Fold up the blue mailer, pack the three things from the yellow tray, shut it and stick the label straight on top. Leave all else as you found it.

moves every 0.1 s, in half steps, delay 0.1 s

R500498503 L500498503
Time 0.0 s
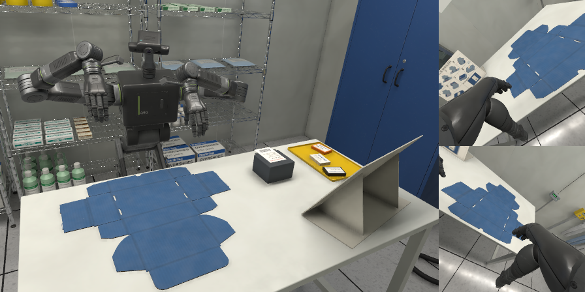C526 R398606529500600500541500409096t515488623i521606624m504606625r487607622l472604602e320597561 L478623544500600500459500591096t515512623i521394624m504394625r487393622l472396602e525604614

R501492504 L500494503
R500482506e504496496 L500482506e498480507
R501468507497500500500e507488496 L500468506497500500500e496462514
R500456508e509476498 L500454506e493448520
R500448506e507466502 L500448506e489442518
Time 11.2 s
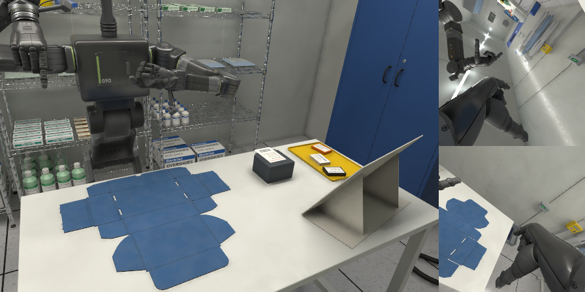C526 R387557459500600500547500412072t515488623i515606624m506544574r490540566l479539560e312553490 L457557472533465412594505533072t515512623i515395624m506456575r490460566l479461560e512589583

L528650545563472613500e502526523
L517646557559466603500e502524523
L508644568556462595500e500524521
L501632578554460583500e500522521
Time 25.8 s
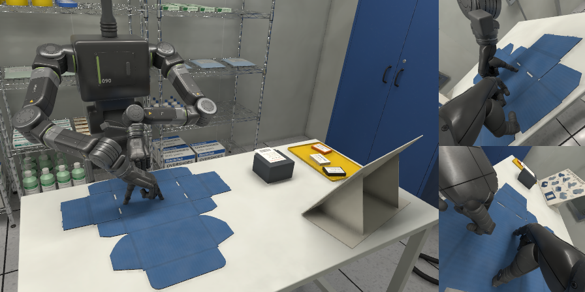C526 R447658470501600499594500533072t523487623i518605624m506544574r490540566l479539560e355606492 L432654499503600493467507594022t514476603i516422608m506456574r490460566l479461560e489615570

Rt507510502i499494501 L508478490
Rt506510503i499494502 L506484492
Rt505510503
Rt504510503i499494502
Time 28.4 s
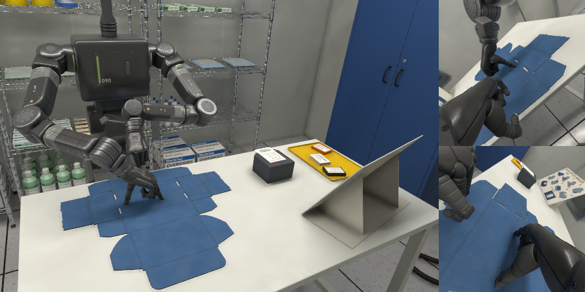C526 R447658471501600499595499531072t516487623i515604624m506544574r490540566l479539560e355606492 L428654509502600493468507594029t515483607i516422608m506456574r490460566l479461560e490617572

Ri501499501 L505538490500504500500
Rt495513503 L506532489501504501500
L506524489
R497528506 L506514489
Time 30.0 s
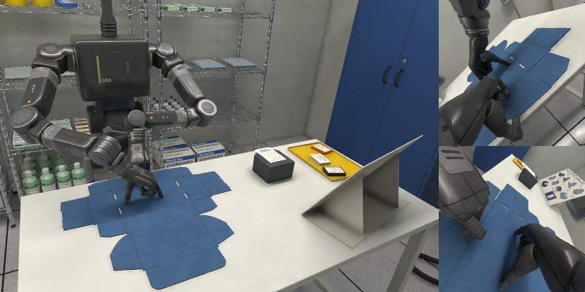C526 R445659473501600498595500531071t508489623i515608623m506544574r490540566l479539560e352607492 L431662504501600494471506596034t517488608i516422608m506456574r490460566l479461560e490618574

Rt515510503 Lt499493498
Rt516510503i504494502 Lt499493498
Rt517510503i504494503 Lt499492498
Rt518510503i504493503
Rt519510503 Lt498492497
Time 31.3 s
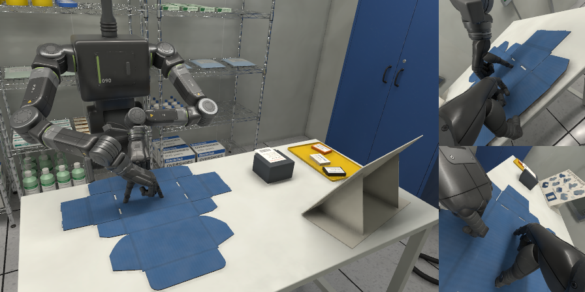C526 R446658473501600498595500533071t518488623i516605624m506544574r490540566l479539560e353607492 L431658504501600494471506596031t517485609i516422608m506456574r490460566l479461560e491617573

Rt513508502 L514472474t498491494
Rt512508502 L515474472
L517476471t498493494
Rt511508501i503497501 L517480471t498494495
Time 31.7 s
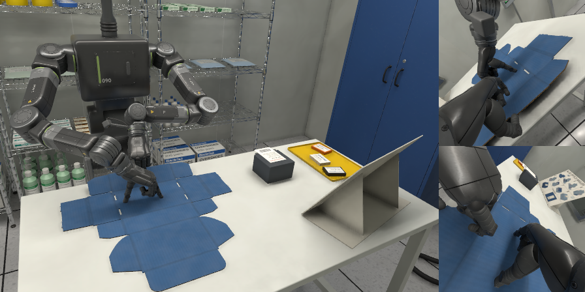C526 R446658473501600498595500532071t518488623i515604624m506544574r490540566l479539560e353607492 L432653502501600494472506596028t516482607i516422608m506456574r490460566l479461560e491614571

Rt511508502 Lt498496497
L512500481t498498497
Rt511508502i504498501 Lt498499498
Rt510508502 Lt498500498
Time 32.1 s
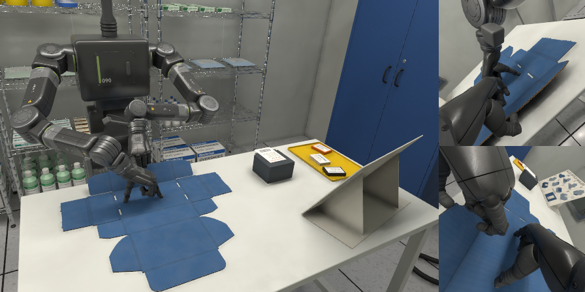C526 R446658473501600498595500532071t518487623i515603624m506544574r490540566l479539560e353607492 L433650500501600494471506596025t516479605i516422608m506456574r490460566l479461560e491613570

Rt509508502i504499501 Lt498500499
Lt498501499
Ri504499501
Rt508507502 Lt498500498
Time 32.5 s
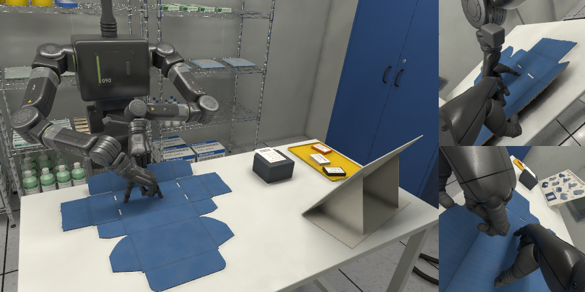C526 R446658473501600498595500532071t517488623i515605624m506544574r490540566l479539560e353607492 L433650500501600494471506596028t516482606i516422608m506456574r490460566l479461560e491613570

Lt498499498
Rt507506501
R494528505 L518498481494486497500
R496528501i505498501 L529488466490468495500e484498482
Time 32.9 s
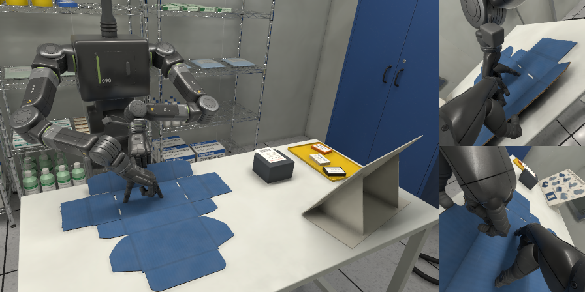C526 R446658473501600498595500532071t517488623i515605624m506544574r490540566l479539560e353607492 L433650499501600494471506596030t516484607i516422608m506456574r490460566l479461560e491613570

R500528497 L535484458486466494500t498498498e484496479
R500528494 L532490455485480492500t499498498
R500528494t506506502i504499501 L534504461483492491500
L538518471485498489500t500498498
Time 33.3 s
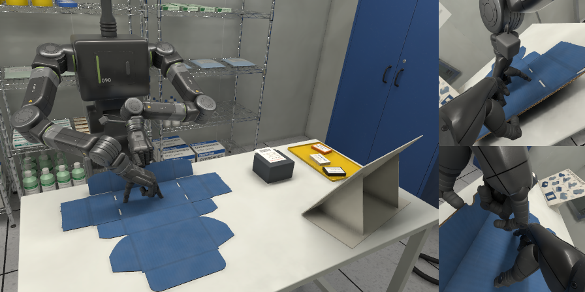C526 R446658473501600499595500532072t519487623i517604624m506544574r490540566l479539560e354607492 L436645495505599487457514589030t515484607i516422608m506456574r490460566l479461560e489612566

Rt503506501i502500500 L559526490486498491500
Rt500506501i501500500 L579508509486500494500t500500499
Rt496506501 L602500520493500498500t500501499e568478566
Ri500501500 L612498517501500501500
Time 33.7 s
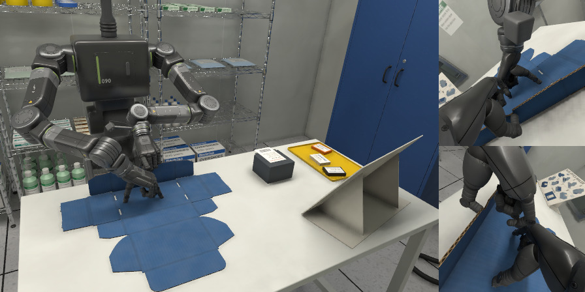C526 R446658472501600500595499532072t523487622i520604625m506544574r490540566l479539560e354607492 L446648492511597479457524587028t516482606i516422608m506456574r490460566l479461560e494612572

Rt495505501i499500500 L607500502510498505500
Rt495504500i499500500 L596508486515500508500t498501499
Rt494504500i498499500 L575514475515500508500
Ri498499500 L552520471513500505500
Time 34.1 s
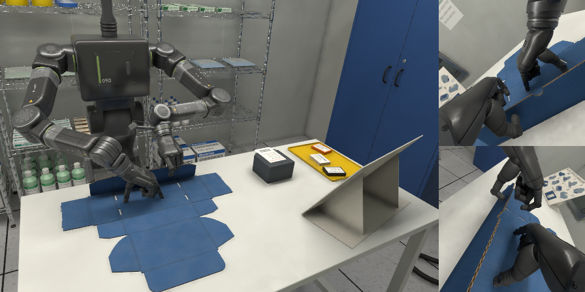C526 R446658472500600499595500532072t520488622i517606624m506544574r490540566l479539560e354606492 L464648494508598483456519588029t517484607i516422608m506456574r490460566l479461560e504607582

L529518476508500503500
Rt496506501 L518512484
L512498508500500500500
Rt496506501 L508486536496500498500e521490532
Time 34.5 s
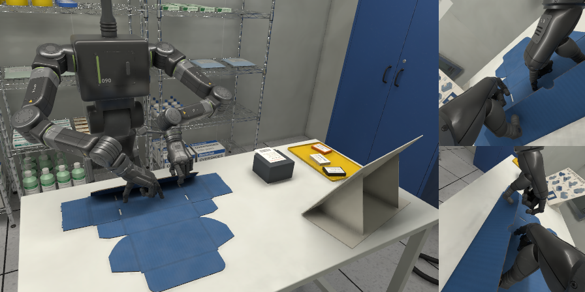C526 R446658472500600499595500532073t519487622i515606623m506544574r490540566l479539560e354606492 L471651490505599489456512589030t516484607i516422608m506456574r490460566l479461560e505605582

Rt495506501i499498501 L518484567490488495500
L533490589488474492500
Rt494506501 L540508585486466491500
Rt494506501 L541522563489466491500
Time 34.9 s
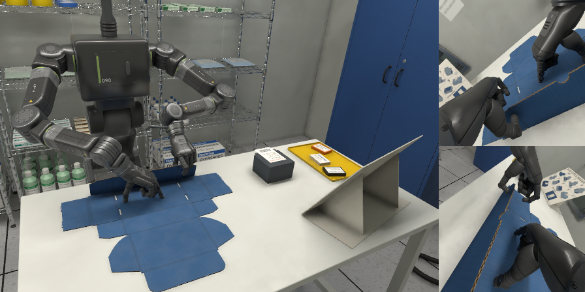C526 R446658472500600499595500532073t520487622i515606624m506544574r490540566l479539560e354606492 L474649502509598485450518584029t515483607i516422608m506456574r490460566l479461560e509605591

Rt493507501 L540534547489466491500t500501500
L538536539492468491500t501501500e496520525
Rt492507501 L537534523493466493500e490520507
Ri501499500 L535526500497462497500e484520482
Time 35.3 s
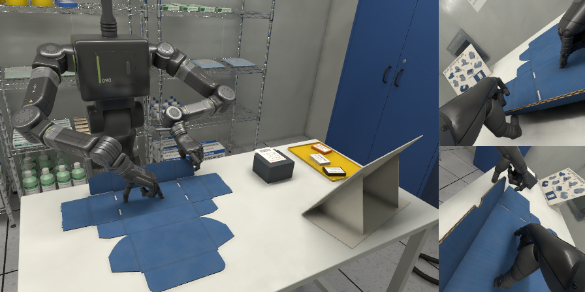C526 R446658473500600499595500532073t519487622i515605624m506544574r490540566l479539560e354606492 L482654513519596480434527570030t515484607i516422608m506456574r490460566l479461560e510610599

Rt492507501 L535514479500468500500
Rt491507501 L534502466503478503500
L531494453506492503500
Rt491507501 L518486443507502507500
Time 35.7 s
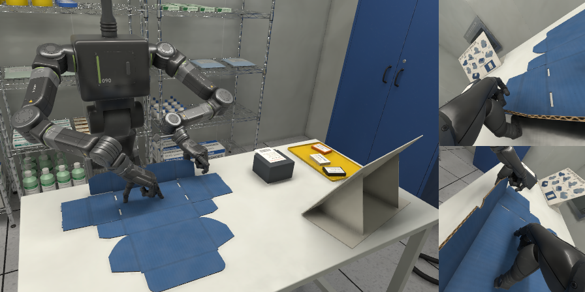C526 R446658473500600499595500531073t518487622i515604624m506544574r490540566l479539560e354607492 L489656511523596483421529554030t516484607i516422608m506456574r490460566l479461560e507612595

Rt490508501 L499472433508514509500
Ri501501500 L476460429509522510500
Rt490508501 L451454440508522509500e490476447
Rt489508501 L431458460504512507500e480486445
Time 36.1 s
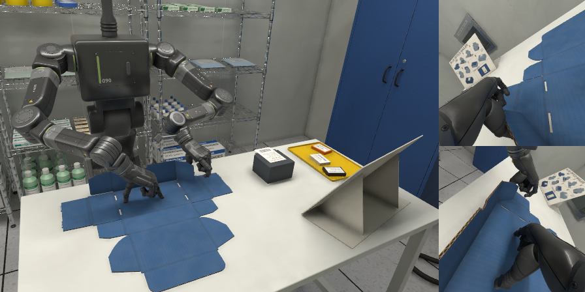C526 R446658473500600500595500531073t518486622i515604624m506544574r490540566l479539560e354607492 L490653502518597486422522559030t516484607i516422608m506456574r490460566l479461560e506610588

L426472481501500504500
Ri501500500 L435486494501490501500
Rt488507500 L449498506501482501500
L458506514501478501500t501501500
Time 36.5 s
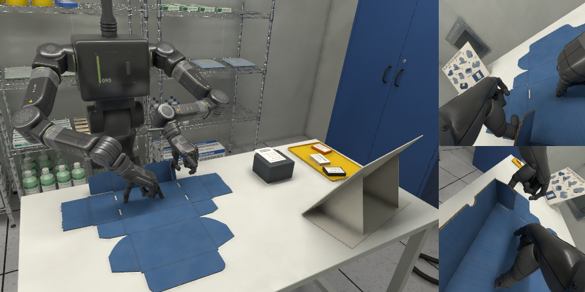C526 R446658473500600500595500531073t517487622i515605624m506544574r490540566l479539560e354607492 L476646496513598488425518563030t515484607i516422608m506456574r490460566l479461560e501609578

Rt488507500i501501500 L464512519501476501500t502501500
L468514521501478499500
Rt487507500 L475514517501484499500
L482512513
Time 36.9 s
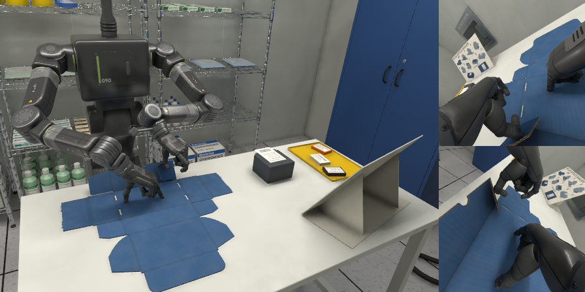C526 R446658473500600500595500531073t517487622i515606624m506544574r490540566l479539560e354606492 L468647499514598490416517551030t517484607i516422608m506456574r490460566l479461560e495613574

L509494483503494506500e496490487
Rt486507500 L541470444505490512500e501470472
L581450440506486516500t499500500e517458480
L605448472508484517500e536460507
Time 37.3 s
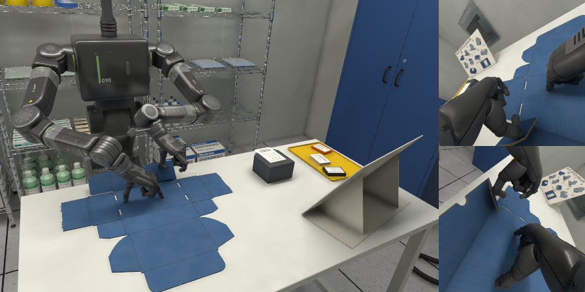C526 R446658473500600500595500531073t516487622i515606623m506544574r490540566l479539560e354606492 L469646497512599493412514546030t517484607i516422608m506456574r490460566l479461560e493612571

L619460518506484519500e556470544
L619480548506484519500e559482568
L609508563506486519500e554494580
L597532566508486517500
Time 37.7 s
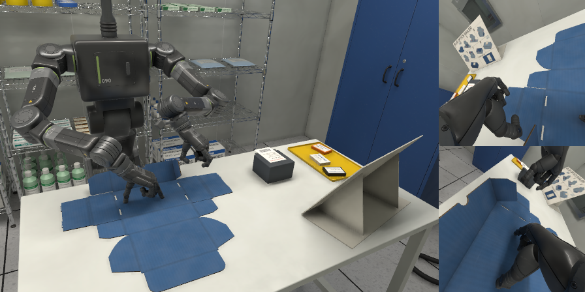C526 R446658473500600500595500531073t515487622i515606624m506544574r490540566l479539560e354607492 L489638498500600498407501537030t516484607i516422608m506456574r490460566l479461560e502606577

L581556559508486517500
L566566548506486516500
Ri502499500 L544572533506488513500
L525572518505490512500
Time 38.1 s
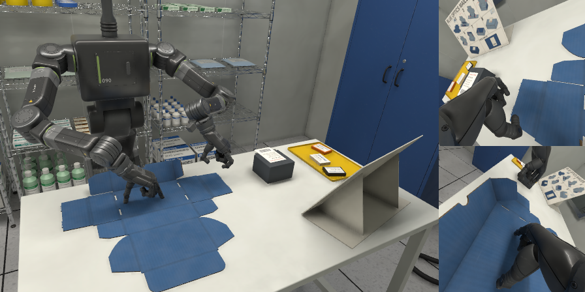C526 R446658473500600500595500531073t514487622i515606624m506544574r490540566l479539560e354607492 L506647510488599502405488528030t516484607i516422608m506456574r490460566l479461560e508608591

Rt490507500 L510554508
Ri501499501 L503528500
Rt491507500
Rt492507500
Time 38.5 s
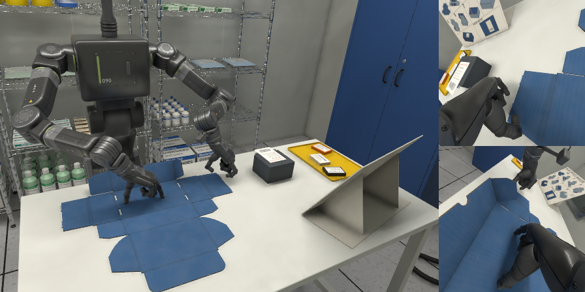C526 R446658472500600500595500531073t512487622i516606623m506544574r490540566l479539560e354607492 L508657513483598504404483523030t516484607i516422608m506456574r490460566l479461560e508611595

hold
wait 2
Rt493506501i501498501 L500500494
Rt494506501
hold
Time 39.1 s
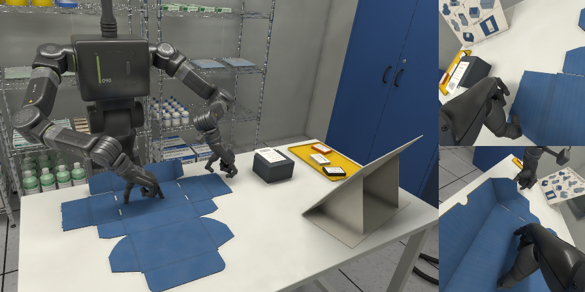C526 R446658472500600499595500531073t513487622i516606624m506544574r490540566l479539560e354607492 L508657513483599504404483523030t516484607i516422608m506456574r490460566l479461560e508611595

Rt495507501
Rt495507501
hold
Rt495506500i500499500
Rt496506500
Rt495506500
